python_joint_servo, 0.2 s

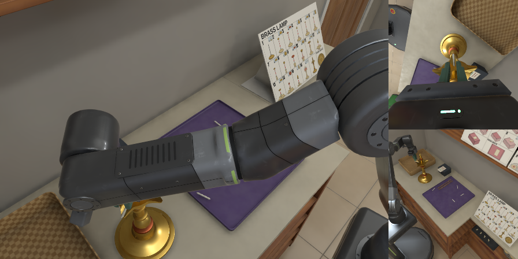R joints -41 46 60 -8 76 104, 578 325 282, 7 -12 -99, 87 49 0, 15. Torso joints 503. Base. Camera 265 489 835, 43 -54 -72, -78 -63 1
arm.servo_j([-0.715, 0.795, 1.047, -0.139, 1.327, 1.815])
arm.gripper.move(0.015)
torso.move(0.503)
base.move(0.000, 0.000, 0.000)

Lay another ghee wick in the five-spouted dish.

arm.servo_j([-0.708, 0.733, 1.109, -0.149, 1.326, 1.787])
arm.gripper.move(0.024)
